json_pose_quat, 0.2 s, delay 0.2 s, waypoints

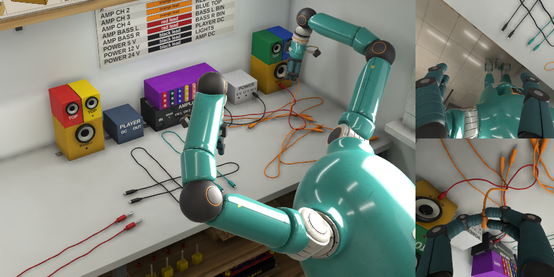R 388 -597 138, 17 7 -98, -38 93 0, 4, tips 0 -12 129, 12 8 130, -12 10 131. L 371 165 258, 0 0 -100, 0 -100 0, 126, tips 0 75 145, 12 -74 147, -12 -74 147. Base. Camera -135 1380 1231, 32 -76 -56, -92 -40 2
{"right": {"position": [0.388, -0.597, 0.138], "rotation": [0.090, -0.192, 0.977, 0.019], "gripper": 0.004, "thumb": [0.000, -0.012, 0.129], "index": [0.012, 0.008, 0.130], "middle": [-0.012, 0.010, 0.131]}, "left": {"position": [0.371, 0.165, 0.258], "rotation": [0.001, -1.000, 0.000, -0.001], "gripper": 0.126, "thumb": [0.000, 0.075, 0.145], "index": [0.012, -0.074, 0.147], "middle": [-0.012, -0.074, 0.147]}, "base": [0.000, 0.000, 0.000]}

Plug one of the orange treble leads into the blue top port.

{"right": {"position": [0.389, -0.596, 0.139], "rotation": [0.089, -0.195, 0.977, 0.016], "gripper": 0.000, "thumb": [0.000, -0.002, 0.123], "index": [0.012, 0.002, 0.126], "middle": [-0.012, 0.002, 0.126]}, "left": {"position": [0.372, 0.166, 0.258], "rotation": [0.000, -1.000, 0.000, 0.000]}, "base": [0.001, 0.001, -0.001]}
